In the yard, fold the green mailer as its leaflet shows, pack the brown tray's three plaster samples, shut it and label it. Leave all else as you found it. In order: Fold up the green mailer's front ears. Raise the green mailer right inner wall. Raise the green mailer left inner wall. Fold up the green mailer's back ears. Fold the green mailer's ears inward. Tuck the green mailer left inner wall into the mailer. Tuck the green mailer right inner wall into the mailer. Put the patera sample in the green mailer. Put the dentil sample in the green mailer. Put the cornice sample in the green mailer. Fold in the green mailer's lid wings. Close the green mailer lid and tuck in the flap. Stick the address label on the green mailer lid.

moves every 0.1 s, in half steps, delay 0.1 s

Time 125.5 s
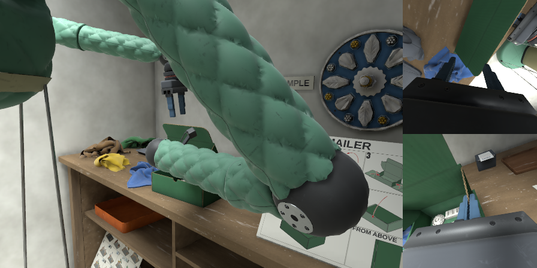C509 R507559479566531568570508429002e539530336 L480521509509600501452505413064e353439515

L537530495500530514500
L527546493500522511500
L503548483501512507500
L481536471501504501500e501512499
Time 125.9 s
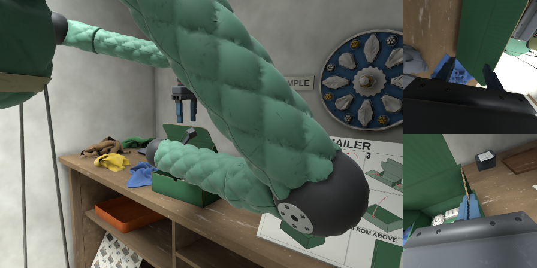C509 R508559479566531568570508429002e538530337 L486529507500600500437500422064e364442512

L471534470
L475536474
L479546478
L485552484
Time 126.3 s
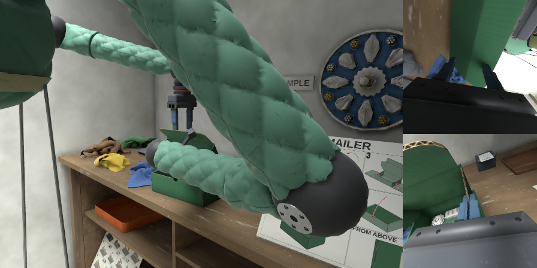C509 R507559479566530569570508429002e538530336 L481537501500600500437500422064e361445513

L493556496
L499550501
L497514500e504502499
L496480496
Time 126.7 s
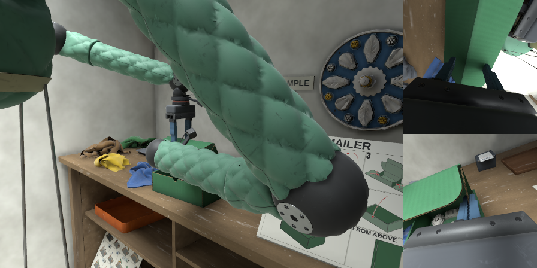C509 R508559479566531568570508429002e538530336 L481544501500600500437500422064e362450512

L496474496
L496490496
hold
hold
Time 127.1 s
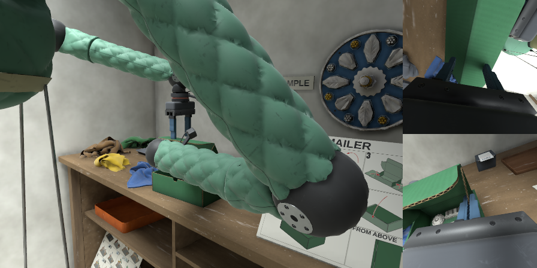C509 R508559479566531568570508429002e538530337 L481540501500600500437500422064e361447512

hold
R474488473500502500528
R454478447497502503500
R469478439488498511500
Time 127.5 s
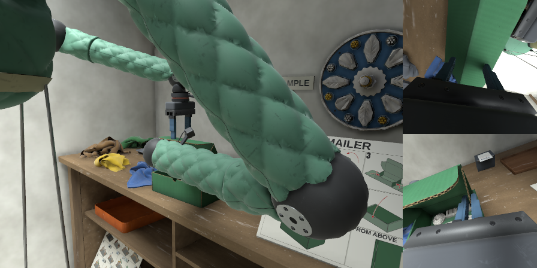C509 R503557474567532567569508428029e537531334 L481540501500600500437500422064e361447512

R507488446478496518500e540458472 L497502497500500500494
R530494460471496522500e557446484 L493508493
R536498471470496523500e557446493 L489512488
R540498484471496525500e554448501 L486516486
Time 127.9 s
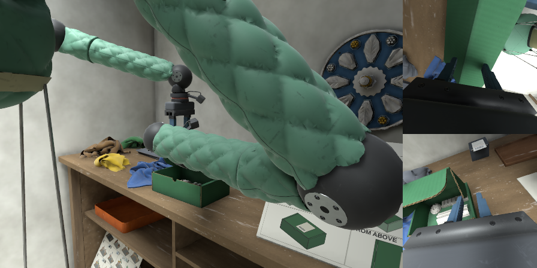C509 R507555466558553562571505429030e547521329 L480541499500600500437500422058e361448512

R548498490471496525500e556440507 L486518486
R555498500470496523500 L486520486
R559500507468496525500 L488520487
R556502515470496526500 L488520487
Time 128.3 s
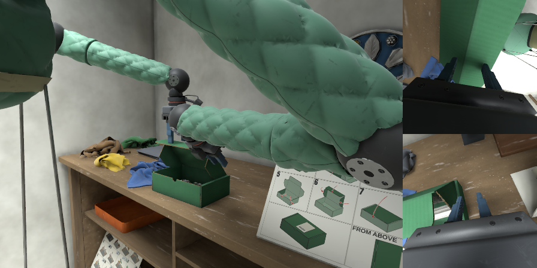C509 R519555466545574550572502431030e558509331 L477545497500600500437500422058e359450512

R549502519471496525500 L488520487
R546502525470496523500 L488522487
R539504529470496523500 L489520488
R536506537471496525500 L489520488
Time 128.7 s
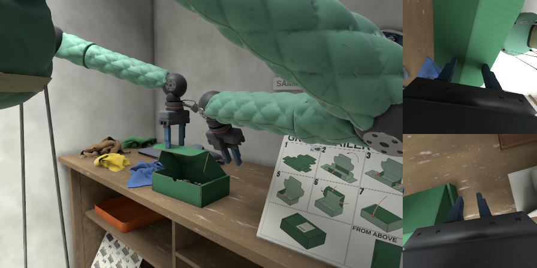C509 R529556471530590533574501432030e564502338 L475549494500600500437500422058e358452512

R532508542471496525540 L490520490
R530508546471496525540 L493514493
R529508547471496525540 L496506496
R526510547470496524540
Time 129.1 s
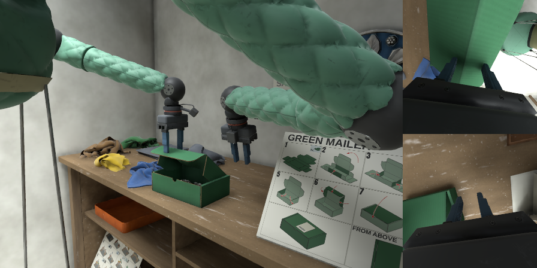C509 R536558480512598514576500434056e564505352 L474551493500600500437500422058e358454512

R523510547470496524540
R515510547471496525530
R503510547474498522500
R476514556483498514500
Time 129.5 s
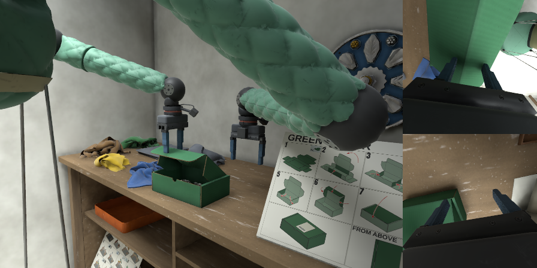C509 R540560490494600493577500436100e560509369 L474552493500600500437500422058e358454512

R449520568491498506500
R428522569
R414522566500500500500
R410522562
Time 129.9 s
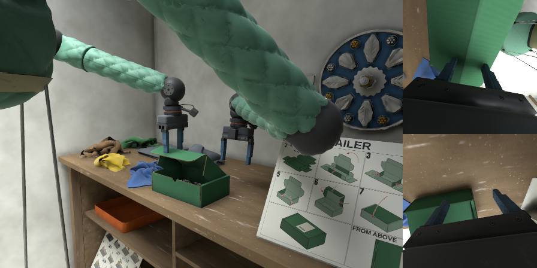C509 R527565505491599489578500437100e549516386 L474551493500600500437500422058e358454512

R418522557
R446514536
R480504514
hold
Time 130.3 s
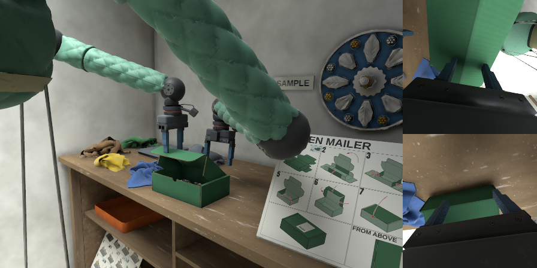C509 R516568513491599489578500437100e542519395 L474551493500600500437500422058e358454512

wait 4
R497498497
hold
hold
R499500499
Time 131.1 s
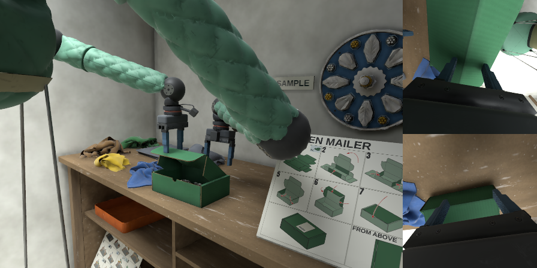C509 R516567513491599489578500437100e542519395 L474551493500600500437500422058e358454512

hold
R499514496 L499502499
R496538490500502500500e494506497 L500502500501502499500
R492556483499504499500 L500504500
R489558477 L501504501501502499500
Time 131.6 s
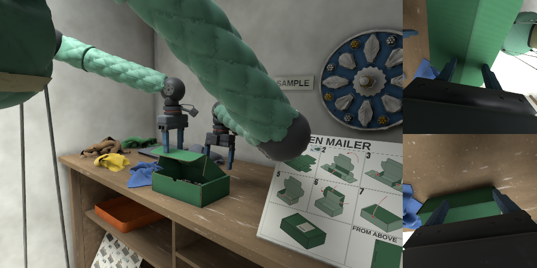C509 R515574511491599489577500436100e542520393 L475552493500600500437500423058e358454512

R486544480501502499500 L501504501501502499500
R489522486 L503504500501502499500
R493502493 L503508503507502493500
R496498496 L506514506519502485500
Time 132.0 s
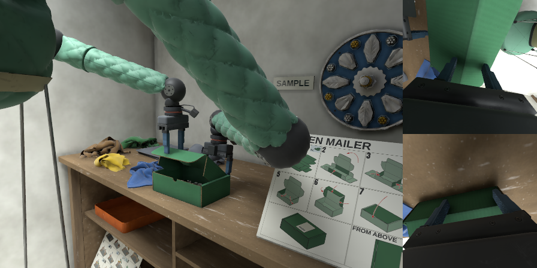C509 R513580509491599490576500435100e541523390 L475552494501600502435502424059e358454512

L505522509523500481500e490504501
L507528510523500481500
L507530510517500483500
L508532511512500489500
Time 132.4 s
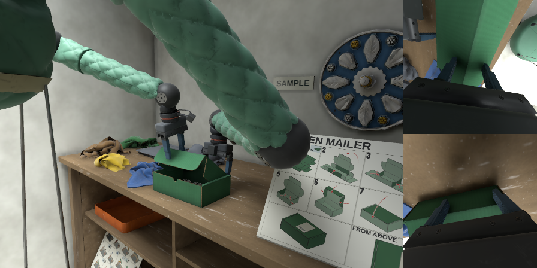C509 R513580509491599490576500435100e541523390 L477557495514598516436521426059e356456512

L508530511507500493500
L506530509509500494500
L500530503511500492500
R497500497 L497530497517500486500
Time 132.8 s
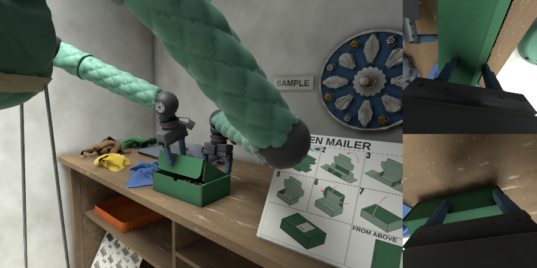C509 R513580508491599490576500435100e541523390 L478564497519596522438529427059e356460511

L494526494523500481500
L492524491524500479500
L488524487513500488507e489524494
L488522487497500503500
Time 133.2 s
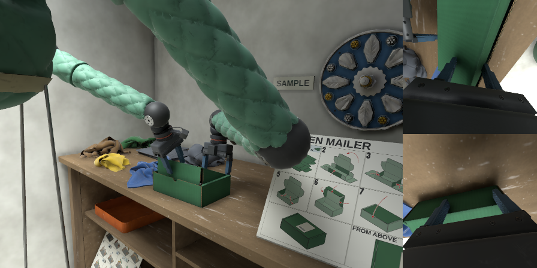C509 R513580508491599490576500435100e541523390 L477568495528590533441543431060e352466510

L488520487481500515512
L486520486473500524500
L487520490471500525500
L492520491473500524500
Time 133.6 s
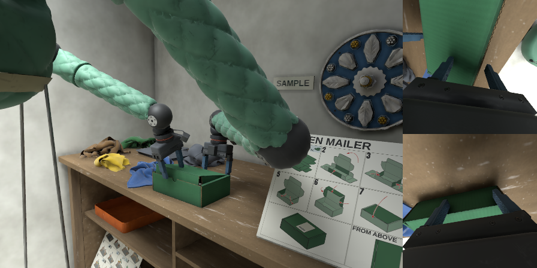C509 R513580508491599490576500435100e541523390 L475572493515597518437523426072e356464509

L494520494478500518500
L497518497487500510500
L497516497
L497508497499498501500
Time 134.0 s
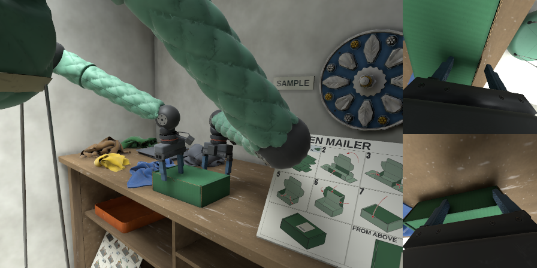C509 R513580508491599490576500435100e541523390 L474575492507599508435510425072e359466508

Le510500499
L499506499499500501500
hold
hold
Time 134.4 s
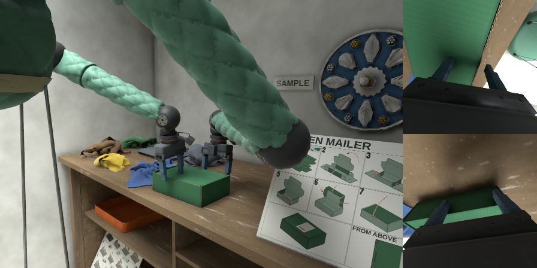C509 R513580508491599490576500435100e541523390 L474575492507599508436510424072e360465509

R506470509500500500460 L500472520496500504500
R512444516501502499460 L501442544494500506500
R518442519511512497460 L506438575494500506500
R517464512520522495460 L504460591494500506460e504476504
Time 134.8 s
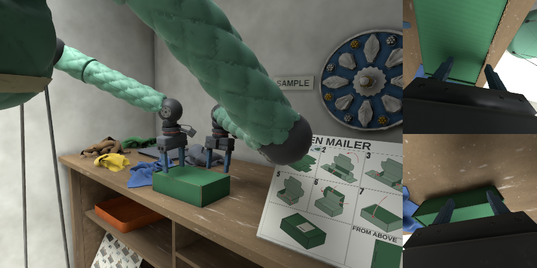C509 R516572511492599493574501433058e543521391 L475567501503600505435506424072e359460510

R521472510524526493468 L505468603493500504460e511480503
R522474512526528495500 L505472598496500504460
R527478510526528495500 L502484562497500503460
R530478510527528493500 L500492523499500501464
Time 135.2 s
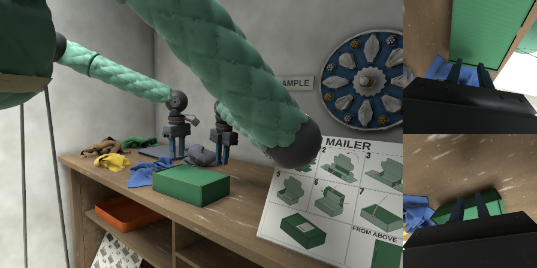C509 R521566514496599512560512420026e545522383 L476562520500600500435501424018e361457511

R530480508527528493500 L497498500500500500500
R531484506527528493500
R532486505526528492500
R532488505526528492500
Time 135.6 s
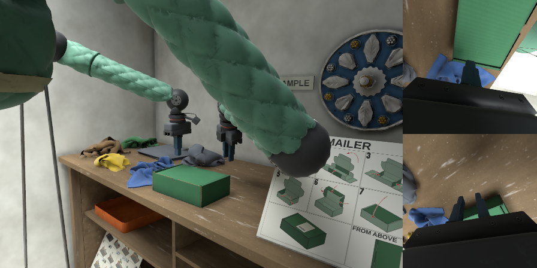C509 R528563516505595530543525413026e545524375 L476561520500600500435500424000e360456511

R535488505527528493500
R532492502527528493500e492512469
R534492501527528493500
R535496499527528493500
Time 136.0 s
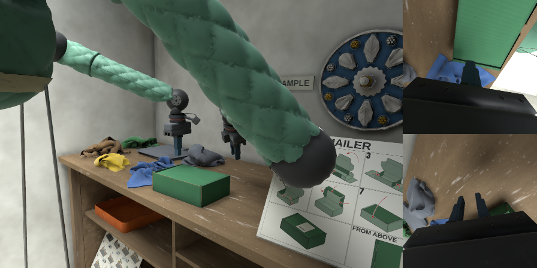C509 R536561517517587545526540412026e543526367 L476561520500600500435500424000e361456511

R537498498526528492500
R535500499526528492500
R535500499527528493500
R535502496526528495500
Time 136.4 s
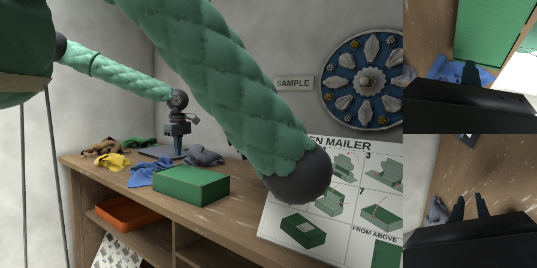C509 R544561517531577556511556418026e538532361 L476561520500600500435500424000e361456511

R534504495526528492500
R534506495526528492500
R534506495526528492500
R535506494527528493500e445536495
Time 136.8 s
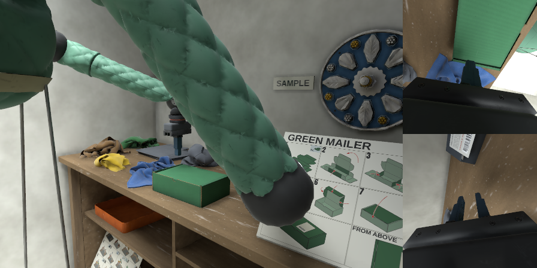C509 R552562516546564561498569428026e528539357 L476561520500600500435500424000e361456511

R534510492527530493500e441536496
R534510492526530492500
R533510494526528492500
R533512491526528492500
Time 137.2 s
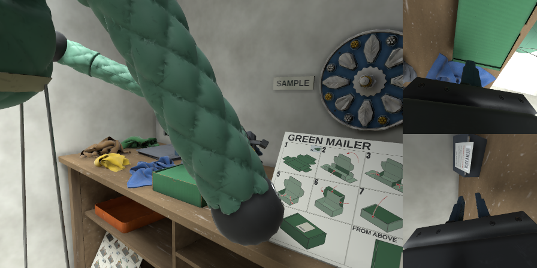C509 R560564515561551561488582444026e515547356 L476561520500600500435500424000e361456511

R533514491527530493500
R533514491527530493500e425532526
R531514492526530492500e429526530
R533514491526528492500
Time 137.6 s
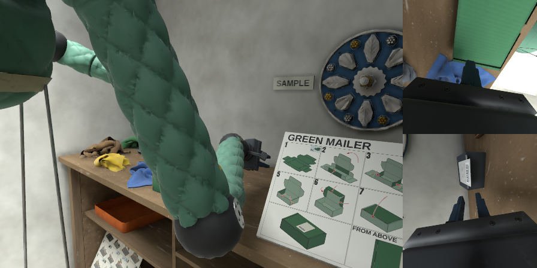C509 R567567513575537555482591463026e500553360 L476561520500600500435500424000e361457511

R534516489527528493500
R533516488524528493500
R520510492514518495500
hold
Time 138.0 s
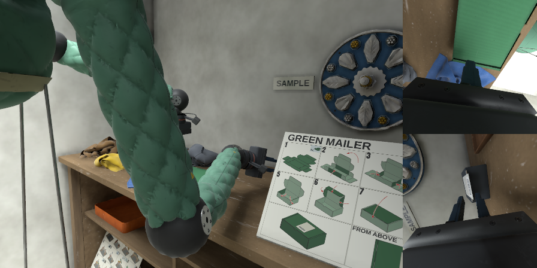C509 R574570511585526546481596481026e488556366 L476561520500600500435500424000e361456511

R500498497501502499500
hold
hold
hold
R497500500
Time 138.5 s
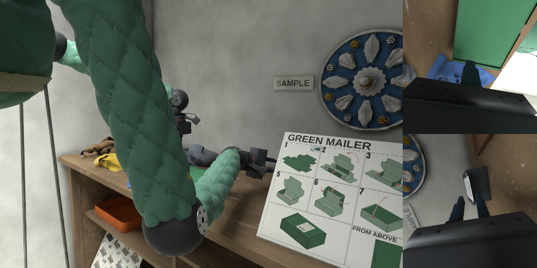C509 R574570511586525545482597482026e488556366 L476561520500600500435500424000e361456511

hold
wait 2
R521502513501498501500e522492520
R543506528e536486537
R559508535e539482549
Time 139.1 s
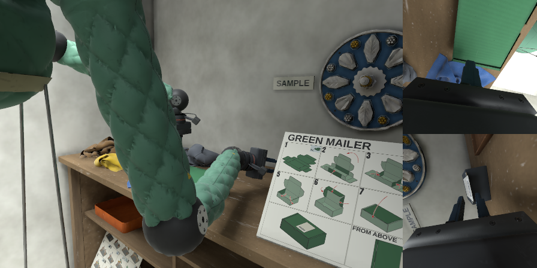C509 R577570513585525546481597482026e492555369 L476561520500600500435500424000e361456511

R552512531e530484546
R531506518
hold
hold
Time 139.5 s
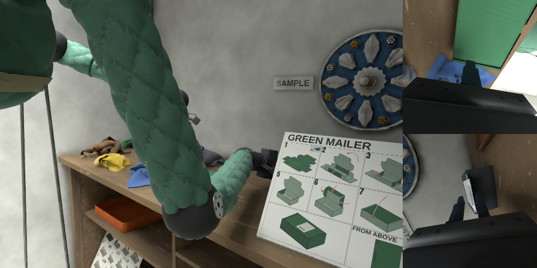C509 R586572519585525546481597482026e496553375 L476561520500600500435500424000e361456511

R497498497501500499474
hold
hold
hold
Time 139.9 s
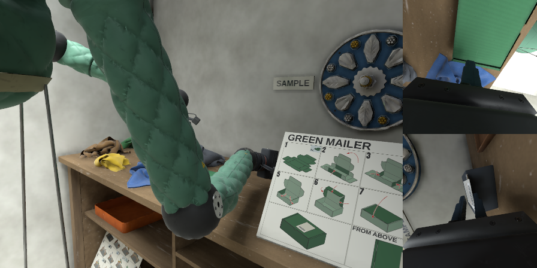C509 R586572518585524546482597483000e495553375 L476561520500600500435500424000e361456511

hold
hold
R497482497494500506500
R497460497490500510500
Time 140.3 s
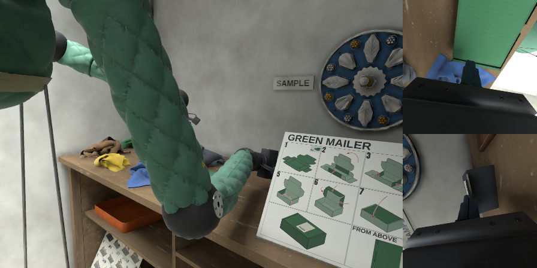C509 R586572518585525546482597483000e496553375 L476561520500600500435500424000e361457511

R497424497490500513500e525490506
R493402496490500513500e531488509
R468404487493498507500e514496497
R437424475e489506480
